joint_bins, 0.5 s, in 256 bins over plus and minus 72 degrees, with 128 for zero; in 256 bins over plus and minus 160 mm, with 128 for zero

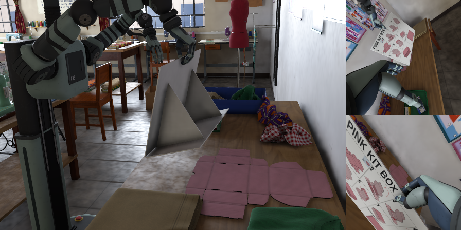R joints 133 2 43 46 64 -43 -44, 629 -139 402, -17 -1 -99, 99 1 -17, 0, tips 14 31 104, 18 41 105, 4 41 105, -10 40 102. L joints 153 71 63 124 67 -30 -74, 394 238 351, -1 0 -100, -65 76 0, 81, tips 13 10 103, 18 -89 104, 3 -89 105, -11 -90 102. Torso joints 739. Base. Camera 894 -1300 577, -25 92 -29, 97 25 -4

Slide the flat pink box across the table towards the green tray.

126 126 126 125 127 126 128 0 128 128 128 128 128 128 128 128 128 128 128 128 127 127 128 127 127 128 128 255 128 128 128 128 128 128 128 128 128 128 128 128 128 140 128 128
